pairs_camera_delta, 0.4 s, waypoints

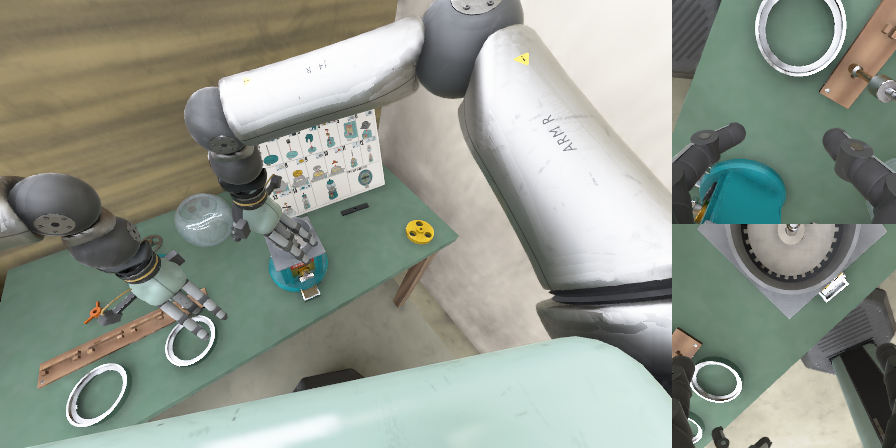R -155 44 563, -2 61 79, 97 22 -14, 126, tips 0 -75 145, 23 102 129, 0 74 147, -23 103 129. L -331 165 548, 0 60 80, -83 -45 34, 55, tips 0 38 145, 23 -103 129, 0 -35 146, -23 -102 129. Base. Camera 727, 0 -60 -80

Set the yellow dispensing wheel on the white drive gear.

R: position x=+22 y=-32 z=-27 rotation rx=-0.1 ry=+5.6 rz=+7.2 grip=-16 thumb thumb_x=+0 thumb_y=+12 thumb_z=+0 index index_x=+0 index_y=-1 index_z=+1 middle middle_x=+0 middle_y=-12 middle_z=+0 ring ring_x=+0 ring_y=+0 ring_z=+1 | L: position x=+0 y=+0 z=+0 rotation rx=+0.2 ry=+0.0 rz=+0.0 grip=+1 thumb thumb_x=+0 thumb_y=+0 thumb_z=+0 index index_x=+0 index_y=+1 index_z=+0 middle middle_x=+0 middle_y=+0 middle_z=-1 ring ring_x=+0 ring_y=+0 ring_z=+0 | base forward=+0 left=+0 turn_left=+0.0
